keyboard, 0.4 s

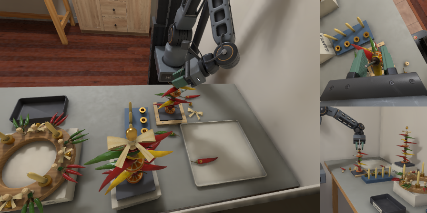R 115 374 429, -70 71 9, 13 0 99, 32. Base. Camera 1392, 10 78 61, 99 -13 0

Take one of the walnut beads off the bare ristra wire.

> f1 x16
